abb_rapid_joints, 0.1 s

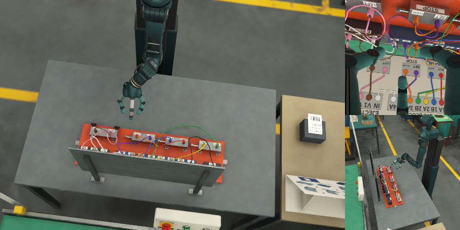R joints 6 -1 142 -38 -109 -79, 433 -97 210, 68 -4 -73, 33 91 26, 68, tips 0 -42 152, 37 21 152, -36 21 152. Torso joints 773. Base. Camera 1149 25 1927, -39 4 -92, -3 100 6
MoveAbsJ [6.1,-1.2,142.2,-37.8,-109.2,-79.1], vmax, fine, tool0;
g_MoveTo 67.8;
Set_thumb [0.0,-42.2,152.2];
Set_index [36.6,21.1,152.2];
Set_middle [-36.5,21.1,152.3];
Set_torso [772.8];
Set_base [0.0,0.0,0.0];

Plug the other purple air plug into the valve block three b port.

Stop;
